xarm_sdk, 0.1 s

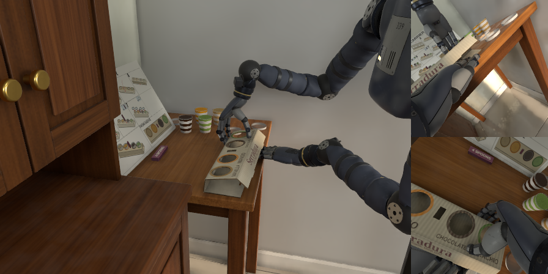R 466 -219 853, -35 27 -90, 91 -12 -39, 69, tips 16 6 124, 22 89 125, 4 91 125, -12 91 121, -28 86 109. L 328 -191 750, 31 -24 -92, -78 48 -39, 29, tips 56 -104 74, 27 -142 99, 5 -154 102, -18 -145 97, -40 -122 86. Base. Camera 394 803 1302, 16 -90 -40, -99 -17 -1
right.set_servo_cartesian([466.4, -219.4, 853.1, -156.6, -12.0, 77.4])
right.set_gripper_position(612)
right.move_thumb(16.0, 5.9, 124.4)
right.move_index(21.5, 88.9, 125.1)
right.move_middle(4.4, 91.2, 125.1)
right.move_ring(-12.2, 91.5, 121.1)
right.move_little(-27.6, 86.3, 108.6)
left.set_servo_cartesian([328.5, -190.8, 749.8, -156.8, -2.1, -122.6])
left.set_gripper_position(261)
left.move_thumb(55.5, -103.6, 74.5)
left.move_index(26.7, -142.4, 98.7)
left.move_middle(5.0, -153.8, 101.5)
left.move_ring(-17.5, -145.4, 97.1)
left.move_little(-39.6, -122.0, 86.0)
base.move(0.0, 0.0, 0.0)

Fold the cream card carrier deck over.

right.set_servo_cartesian([466.5, -219.5, 849.0, -156.6, -12.0, 77.4])
right.set_gripper_position(477)
right.move_thumb(15.6, 14.0, 124.5)
right.move_index(21.3, 82.8, 125.2)
right.move_middle(4.0, 86.5, 125.6)
right.move_ring(-12.4, 89.6, 121.3)
right.move_little(-27.7, 84.3, 108.9)
left.set_servo_cartesian([327.9, -188.3, 736.5, -161.0, -2.9, -122.2])
left.set_gripper_position(131)
left.move_index(26.7, -144.4, 93.7)
left.move_middle(4.6, -143.1, 112.2)
left.move_ring(-16.5, -137.3, 105.3)
left.move_little(-39.5, -120.9, 87.1)
base.move(-0.1, 0.0, 0.0)
